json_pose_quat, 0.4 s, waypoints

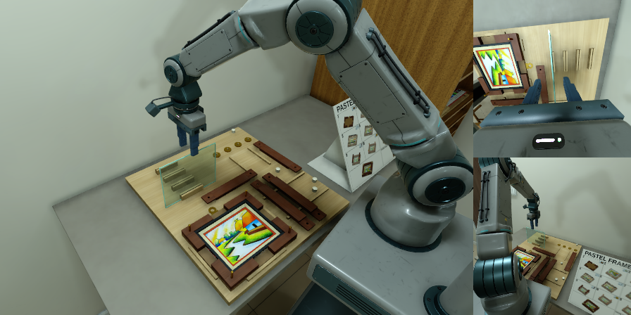R 595 179 211, 0 0 -100, 99 -13 0, 45. Base. Camera 61 612 731, 49 -60 -63, -75 -66 4
{"arm": {"position": [0.595, 0.179, 0.211], "rotation": [0.002, -0.751, -0.660, 0.001], "gripper": 0.045}, "base": [0.000, 0.000, 0.000]}

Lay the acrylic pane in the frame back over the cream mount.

{"arm": {"position": [0.597, 0.177, 0.178], "rotation": [-0.002, -0.751, -0.661, -0.002]}}
